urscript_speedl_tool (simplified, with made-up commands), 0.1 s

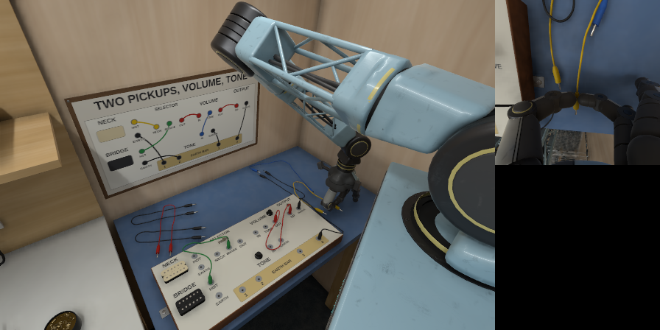R 336 694 706, -1 100 0, 77 0 64, 2, tips 0 -14 157, 30 107 170, 0 11 160, -30 101 173. Base. Camera 724, 1 59 81, 100 -2 0

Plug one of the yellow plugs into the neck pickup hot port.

speedl(in_tool([0.001, -0.002, -0.091, 0.00, 0.00, 0.00]), a=5)
rq_move(255)
set_thumb([0.000, 0.002, -0.009])
set_index([0.000, -0.018, 0.007])
set_middle([0.000, -0.010, -0.010])
set_ring([0.000, 0.000, 0.000])
set_base([0.000, 0.000, 0.00])
